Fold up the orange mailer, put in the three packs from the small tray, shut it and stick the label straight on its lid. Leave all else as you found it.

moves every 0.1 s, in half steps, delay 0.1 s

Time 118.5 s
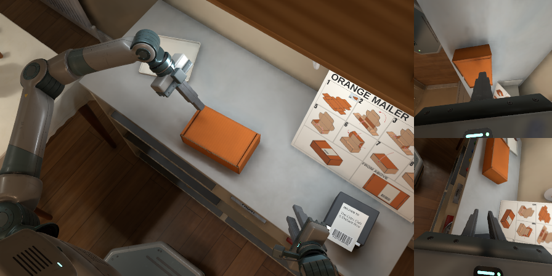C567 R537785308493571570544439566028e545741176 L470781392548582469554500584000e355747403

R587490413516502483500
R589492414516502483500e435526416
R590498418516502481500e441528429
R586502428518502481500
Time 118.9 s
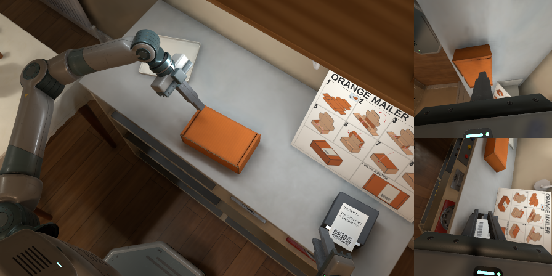C567 R553783292501565576537429560028e534745158 L470781392548582469554500584000e355747403

R559504453513502486500
R527502477
R505498495
hold
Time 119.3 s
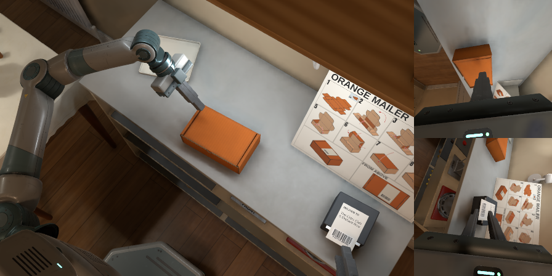C567 R565784282507557582531421553028e526749149 L470781392548582469554500584000e355747403

hold
hold
hold
R496498501
hold
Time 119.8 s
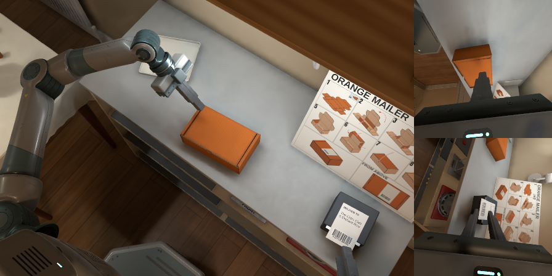C567 R565784282507558581531421553028e526749149 L470781392548582469554500584000e355747403

R496496501
hold
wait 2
R497510514500504498500
R499522526500506498500
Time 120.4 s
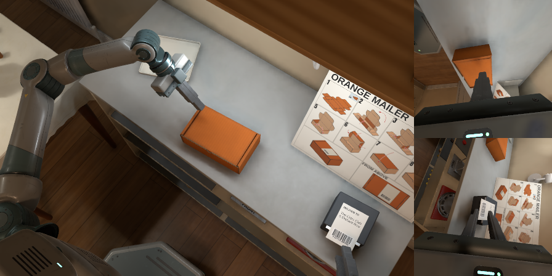C567 R564784282507558581531421553028e526749149 L470781392548582469554500584000e355747403

R500532539500506500500
R502530539
R502522533
R502514523
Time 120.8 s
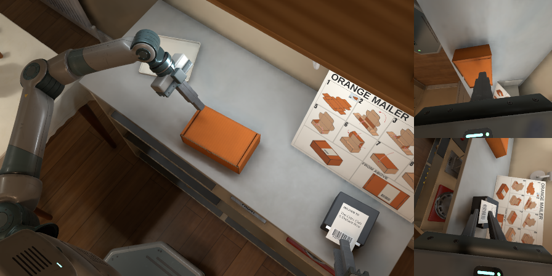C567 R565789288510558581533421552028e530747153 L470781392548582469554500584000e355747403

R500506512
R499500506
R501488506
R502476509
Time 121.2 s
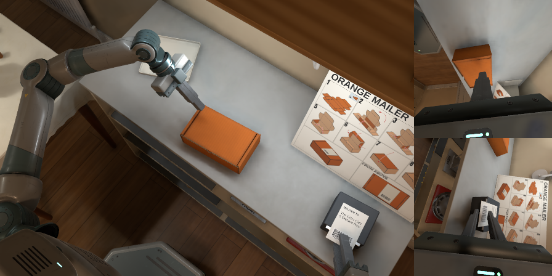C567 R565791291510558581533421552028e532746156 L470781392548582469554500584000e355746403

R503478507
R501484504
hold
hold
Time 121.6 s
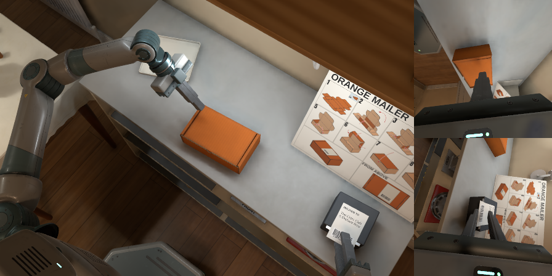C567 R566788292510558581533421552028e533746157 L470781392548582469554500584000e355746403

hold
R500498502500500498472
hold
hold
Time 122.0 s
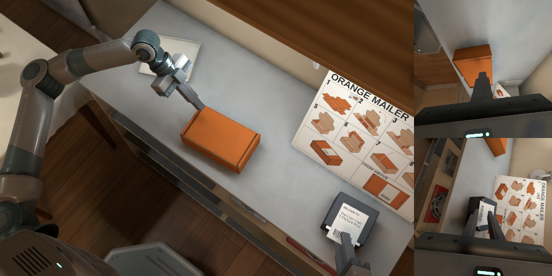C567 R566788292510558581533422552014e533746157 L470781392548582469554500584000e356747403

hold
hold
hold
R498464500
R494424499
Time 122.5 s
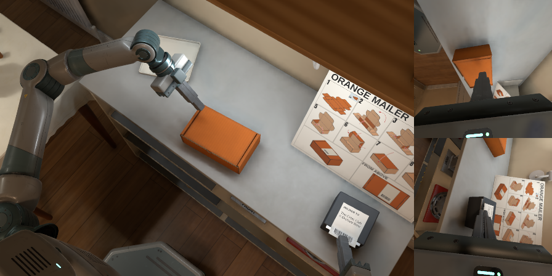C567 R566787292510557581532421552000e533746156 L470781392548582469554500584000e356747403

R480398510
R461410523
R439440549
R425468569
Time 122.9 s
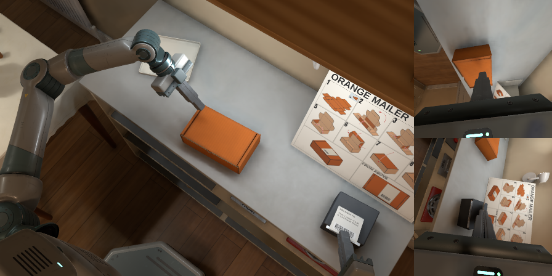C567 R563774294510558581533421552000e534745158 L470781392548582469554500584000e355747403

R416488581
R414494585
R414494585
R412494584e548472597
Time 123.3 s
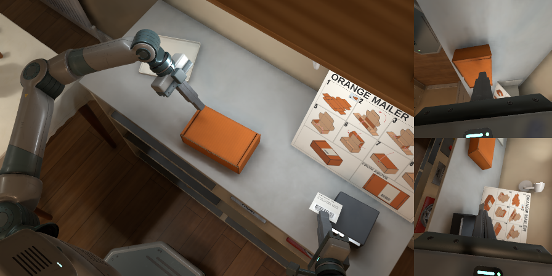C567 R550770307510558581533421552000e541742168 L470781393548582469554500584000e355746403

R412494582e546466605
R412492582500502500500
R414492583
R412492582
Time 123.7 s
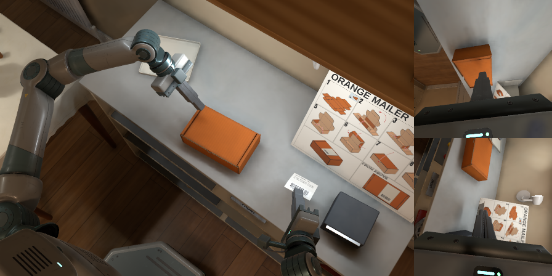C567 R535770322511558581533421552000e550736186 L470781392548582469554500584000e355746403

R412492582502500500500e528474634
R412492582e518472642
R412490582e512472643
R412492580e501474649
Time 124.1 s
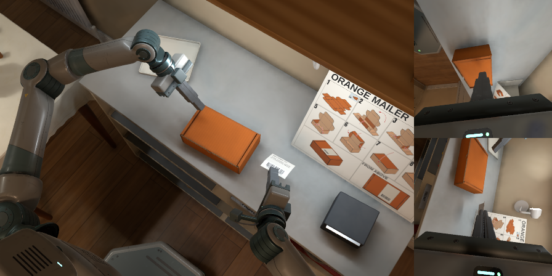C567 R519769338511558581533421552000e555731210 L470781392548582469554500584000e355746403

R412494580
R412496580
R412498580
R412500580500502500500e466488646
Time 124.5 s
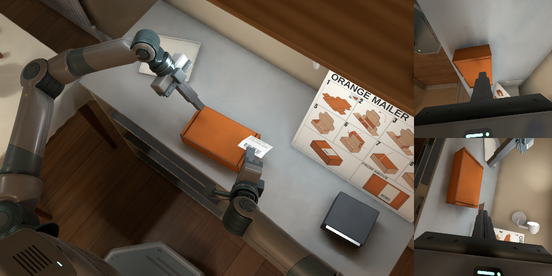C567 R504768353511558581533421552000e555727236 L470781393548582469554500584000e355746403

R412504580e459492643
R418508575e456494628
R443506552
R473502523
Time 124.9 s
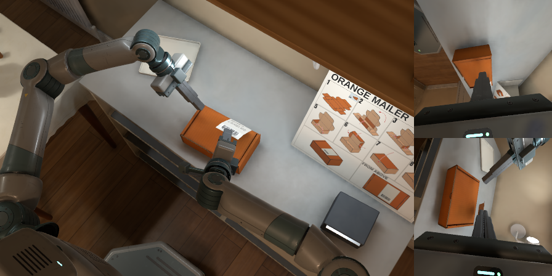C567 R488769367512558581534421552000e548725262 L470781393548582469554500584000e355746403

hold
R501498496
hold
hold
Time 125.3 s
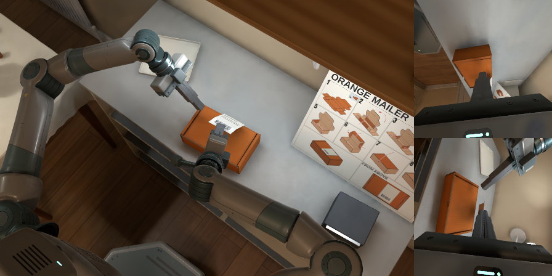C567 R485769371512558581534421552000e546725267 L470781392548582469554500584000e355746403

hold
hold
R503500496
hold
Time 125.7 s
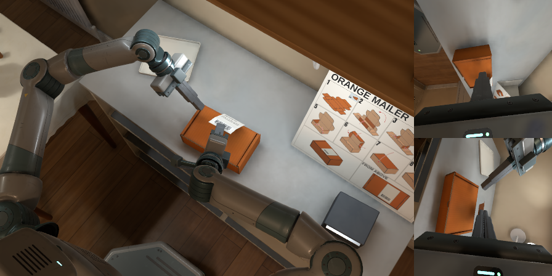C567 R485769371512558581534421552000e546725267 L470781393548582469554500584000e355746403

hold
hold
hold
R495514495
R491530492
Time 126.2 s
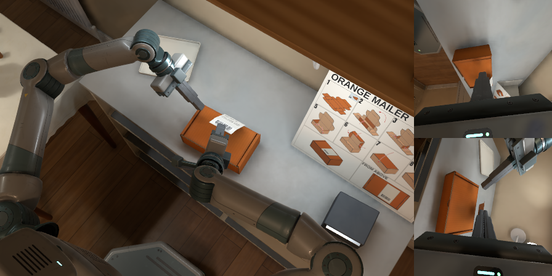C567 R486770371512558581534421552000e546726267 L470781393548582469554500584000e355746403

R490542488
R489542485
R489542484
R489540482 L503498495
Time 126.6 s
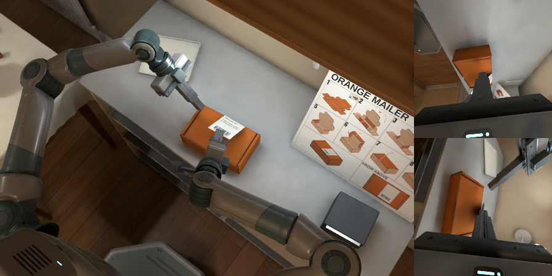C567 R484777369512558581534421552000e546731268 L470781393548582469554500584000e355746403

R489542482e504530501 L526504485
R489540482 L553510472
R491544484 L571516463
R493542486 L575518460e575506493
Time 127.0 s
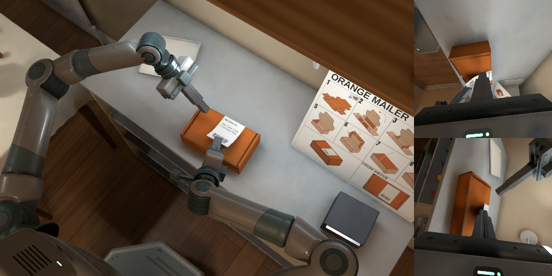C567 R482786366512558581534421552000e547738269 L477783389548582469555500584000e362747403

R494528491 L575518460e575504491
L573518460e574506488
L564530466e564512488
L552540474
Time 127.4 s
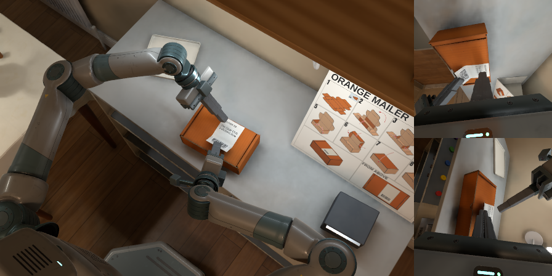C567 R481790365512558581534421551000e547741269 L489786383548582469555500584000e372748401

L530544484
L512536490
L501520496
L498514498
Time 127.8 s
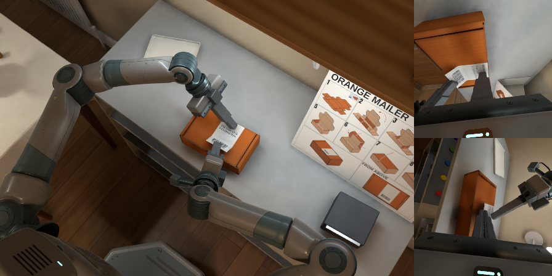C567 R481790365512558581534421552000e547741269 L495792380549582469554500584000e378751400

hold
hold
R500496500500498498510
R500496500500498498509
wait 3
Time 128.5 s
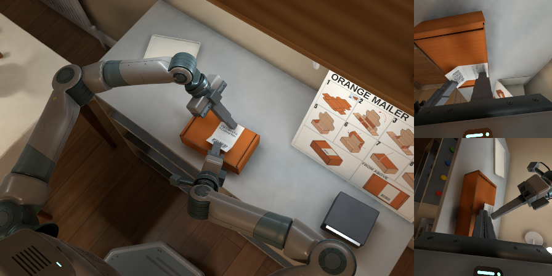C567 R481790365511558581534421552000e547741269 L495792380549581469554499584000e378751400

R496500497500500500500
R495490487500500502500
R489472465497500504500
R500458449493498507500 L497502495
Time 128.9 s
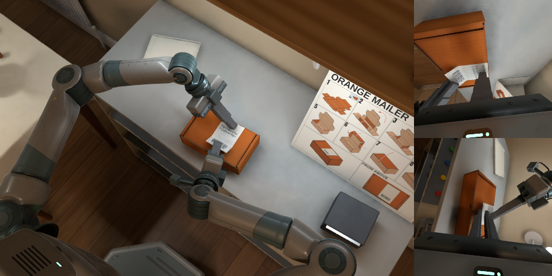C567 R481789365512558581534421552008e547741269 L494792380549581469554499584000e378751400

R529458447486498509500 L495480493
R556464454483498513500e530448402 L487468481
R568466459483498515500 L478464465
R569464459483498515532 L470486455
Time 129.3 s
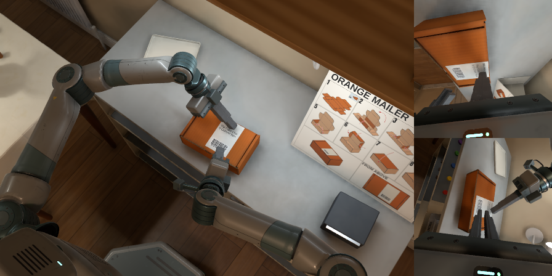C567 R485783356508564577537427557008e550733258 L494790379549582469554500584000e378750400

R569466459483498515500 L471510460
R571466461481498514500 L481528472
R571470461481498514500 L489534485
R571468461481498514500e503476425 L495528495
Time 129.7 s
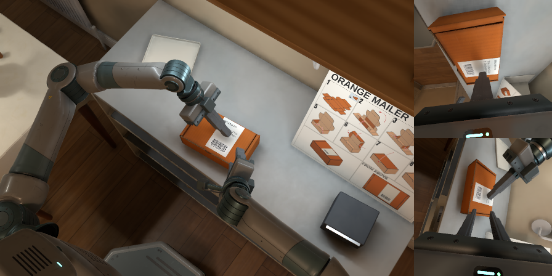C567 R498777349500572569543437565040e554727239 L490790373549582469554499584000e374751401

R569468461483500515500
R555472468485500511500 L496498497e502492500
R533484480 L495478495e504480501
L487464483500500502500
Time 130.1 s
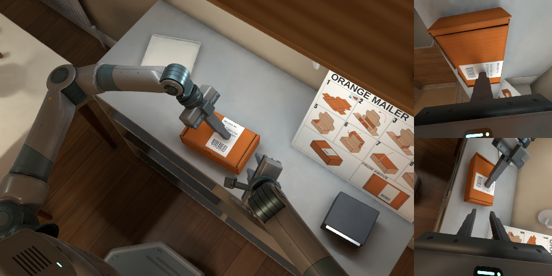C567 R510771342493579561547449572040e555724226 L489792372549582469554499584000e373752401

L476464467
R496498499500500500500 L470486457
L473512460
L481528472
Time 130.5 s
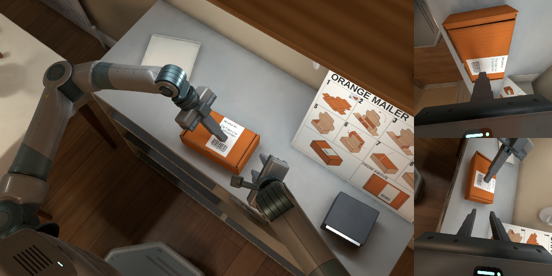C567 R512771341492580560548450572040e555723225 L486788367548582469554500584000e371749401

L489534485
L495526493
L498514498
L498508500
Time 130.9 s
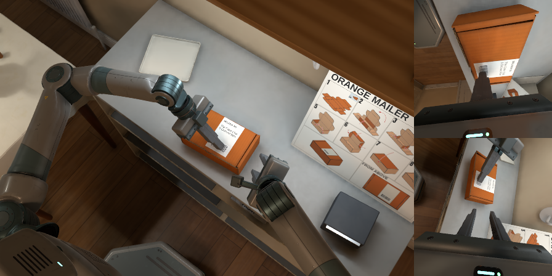C567 R512771341492580560548450573040e555723225 L484793364548582469554500584000e369752402

hold
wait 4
R498498502
hold
hold
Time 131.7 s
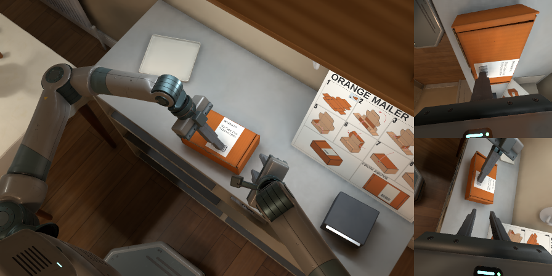C567 R512771341492580560548450573040e555723225 L484793364549581469554500584000e369752402

hold
L496468499
L491430502
L471406514
L443416527e454456507
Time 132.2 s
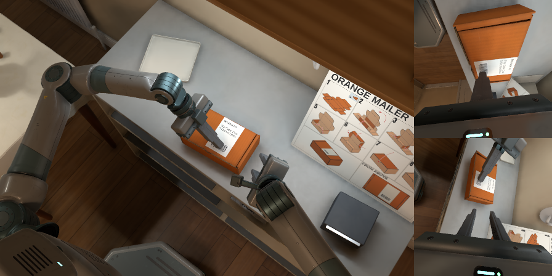C567 R512771342492580560548450573040e555723225 L484788364548582469554500584000e369749402

L418442543e425472509
L404462550500500500540e409486506
L398478553e404500503
L398480553e404502499
